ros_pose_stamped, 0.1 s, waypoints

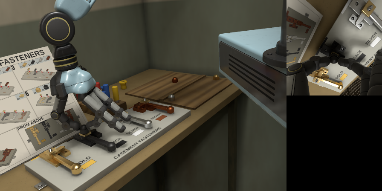R 329 568 61, -2 -6 -100, -24 -97 7, 19, tips 0 -23 158, 30 120 161, 0 19 160, -30 119 162. Base. Camera -372 403 401, 94 -1 -35, -6 -99 -11
pose: {position: {x: 0.3290, y: 0.5683, z: 0.0608}, orientation: {x: 0.992, y: -0.123, z: -0.005, w: 0.033}}
gripper: {position: 0.0189}
thumb: {thumb_x: 0.0000, thumb_y: -0.0233, thumb_z: 0.1580}
index: {index_x: 0.0303, index_y: 0.1205, index_z: 0.1607}
middle: {middle_x: 0.0000, middle_y: 0.0190, middle_z: 0.1603}
ring: {ring_x: -0.0303, ring_y: 0.1191, ring_z: 0.1619}
base: {forward: 0.0000, left: 0.0000, turn_left: 0.000}

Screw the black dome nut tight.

pose: {position: {x: 0.3291, y: 0.5684, z: 0.0604}, orientation: {x: 0.855, y: -0.517, z: -0.017, w: 0.028}}
gripper: {position: 0.0034}
thumb: {thumb_x: 0.0000, thumb_y: -0.0178, thumb_z: 0.1560}
index: {index_x: 0.0303, index_y: 0.1139, index_z: 0.1652}
middle: {middle_x: 0.0000, middle_y: 0.0105, middle_z: 0.1559}
ring: {ring_x: -0.0303, ring_y: 0.1148, ring_z: 0.1654}
base: {forward: 0.0002, left: 0.0000, turn_left: 0.000}
